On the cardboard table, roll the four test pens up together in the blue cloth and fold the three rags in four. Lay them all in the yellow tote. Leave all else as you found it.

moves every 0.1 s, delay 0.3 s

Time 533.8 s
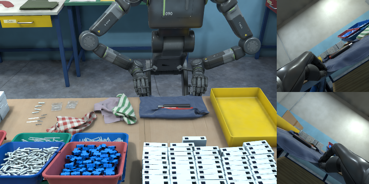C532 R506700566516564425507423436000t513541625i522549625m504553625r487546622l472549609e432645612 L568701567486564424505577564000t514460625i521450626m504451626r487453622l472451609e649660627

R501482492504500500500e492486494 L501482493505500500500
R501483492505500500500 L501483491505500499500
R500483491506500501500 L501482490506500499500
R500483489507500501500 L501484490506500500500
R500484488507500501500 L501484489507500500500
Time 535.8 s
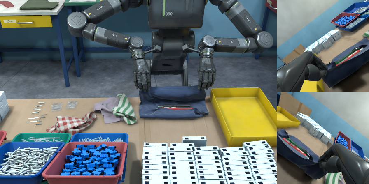C532 R506676542510594469511468406000t513543624i523550626m504553625r487546622l472549609e423618598 L569677543490594468509533594000t515459625i523449626m504451626r487453622l472451609e652647602

R501501481512500502500 L501501481512500499500e493490481
R501503481512500502500 L501503482512500499500e492492483
R501503481512500502500 L500503482512500499500
R501504482512500501500 L500504482511500499500
R501505483511500501500 L501505482511500500500
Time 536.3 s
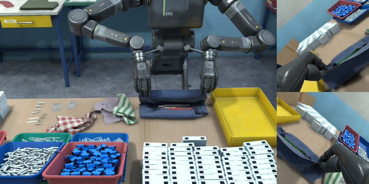C532 R506677533508599490512489401000t513543624i523550626m504554625r487546622l472549609e427612590 L569677534493599489509511599000t515459625i523449626m504451626r487453622l472451609e649641592

R500507483510500502500 L501507483511500500500
R501509485510500502500e515494483 L500508485510500499500
R501510485510500502500 L500509485510500499500
R501510485510500501500 L501510485510500499500
R501510486510500501500 L501510486510500499500
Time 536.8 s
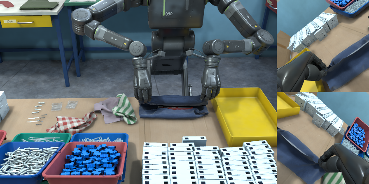C532 R506681524505599510512509401000t513543624i523550626m504554625r487546622l472549609e433609582 L569681525494599509509491599000t515459625i523449626m504451626r487453622l472451609e643639584

R501511487510501502500 L501512488510500499500
R501512488511501502500 L500513488511500499500
R501514489511500502500 L501513488511500499500
R500514488510500501500 L500513488510500500500
R500514489510500501500 L500514489510500500500
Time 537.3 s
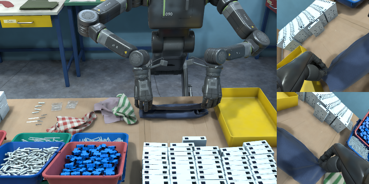C532 R506687518503596528511528405000t513543624i523550626m504554625r487546622l472549609e442610574 L569687519496596528509472596000t515459625i523449626m504451626r487453622l472451609e635637578

R500509493507500501500 L500509493507500499500
L500503497
hold
hold
hold
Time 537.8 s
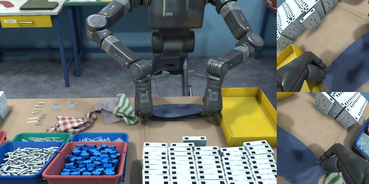C532 R506693513502591542511542410000t513543624i523551626m504554625r487546622l472549609e450613570 L569693514497591542508459591000t515459625i523449626m504451626r487453622l472451609e627636574

R501499500
hold
L501499502
L501499503
hold
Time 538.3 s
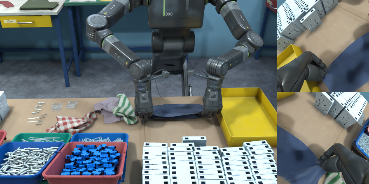C532 R506693513502591542510541409000t513543624i523551626m504554625r487546622l472549609e450613570 L569692514498591541508459591000t515459625i523449626m504451626r487453622l472451609e627636574

hold
hold
R500500500 L500500499
R500502498501500500500 L500502498501500501500
R500503498502500500500 L500503497502500501500
R500503498 L500503497
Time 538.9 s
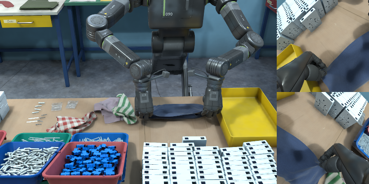C532 R506693513502591542510541409000t513543624i523551626m504554625r487546622l472549609e450613570 L569693514497591541508459591000t515459625i523449626m504451626r487453622l472451609e627637574

R500502498501500501500 L500502497501500500500
R501502498 L501502497501500500500
R501501499501500500500
hold
hold
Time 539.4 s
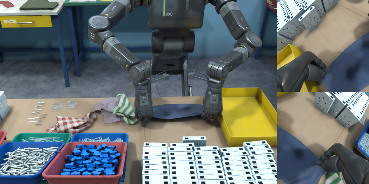C532 R506695512501590544510544411000t513543624i523550626m504554625r487546622l472549609e453614569 L569695512497590544509456589000t515459625i523449626m504451626r487453622l472451609e624636573

hold
hold
L500499501
R500498501
R500498502
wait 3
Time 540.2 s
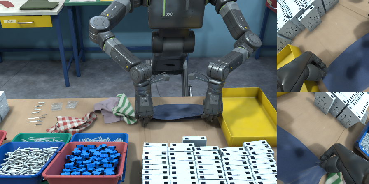C532 R506695512502590544510544411000t513543624i523551626m504554625r487546622l472549609e453614569 L569695512497590544509456590000t515459625i523449626m504451626r487453622l472451609e624636573

R500498502t503515494i497489496r500502500l500501500 Lt502483493i497510496m500506496l500499500
R500498503t503508497i498494498m500498499r500504500l500503500 L501498503t501489496i498505498m500502498r500498500l500498500
R500497503t502495500i499506500m500504500r500510500l499509500 Lt501502499i499495500m500493499r500490500l501494500
R500498503t502497500i499503500m500500501r500506500l499505500 L501498503t501501500i500498500m501497499r500494500l499495500
R500498503t503491500i499512500m500505500r500509500l500508500 L500498503t501507500i500493499m501492499r500492500l500492500
Rt503486500i499518498m500509500r500511500l500510500 L500498503t501513500i500488499m500489500r500491499l500491500
R501498502i500516498 Li500489500m500489500l500491500
